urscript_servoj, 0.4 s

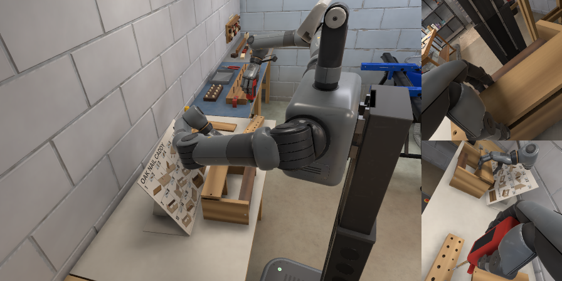R joints 53 101 -68 76 147 -81 -100, 452 -535 250, 4 3 -100, 18 98 4, 35, tips 17 20 124, 26 71 125, 6 72 125, -14 63 120. L joints 73 18 -81 59 -67 94 62, 425 -62 143, -3 5 -100, 99 15 -3, 69, tips 17 -5 124, 28 -91 125, 6 -90 125, -16 -88 121. Torso joints 781. Base. Camera -7 775 892, 41 -72 -57, -89 -44 -8
servoj([0.9290, 1.7633, -1.1874, 1.3225, 2.5701, -1.4146, -1.7534]) # right
rq_move(162) # right
set_thumb([0.017, 0.020, 0.124]) # right
set_index([0.026, 0.071, 0.125]) # right
set_middle([0.006, 0.072, 0.125]) # right
set_ring([-0.014, 0.063, 0.120]) # right
servoj([1.2678, 0.3102, -1.4175, 1.0298, -1.1638, 1.6489, 1.0762]) # left
rq_move(72) # left
set_thumb([0.017, -0.005, 0.124]) # left
set_index([0.028, -0.091, 0.125]) # left
set_middle([0.006, -0.090, 0.125]) # left
set_ring([-0.016, -0.088, 0.121]) # left
set_torso([0.781])
set_base([0.000, 0.000, 0.0000])

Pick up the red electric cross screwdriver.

servoj([0.9294, 1.7674, -1.1867, 1.3270, 2.5710, -1.4140, -1.7524]) # right
rq_move(201) # right
set_thumb([0.024, 0.071, 0.100]) # right
set_index([0.023, 0.039, 0.113]) # right
set_middle([0.006, 0.051, 0.117]) # right
set_ring([-0.014, 0.061, 0.119]) # right
servoj([1.2681, 0.3041, -1.4235, 1.0194, -1.1664, 1.6512, 1.0753]) # left
rq_move(111) # left
set_thumb([0.021, -0.042, 0.118]) # left
set_index([0.026, -0.067, 0.124]) # left
set_middle([0.007, -0.078, 0.123]) # left
set_ring([-0.018, -0.084, 0.121]) # left
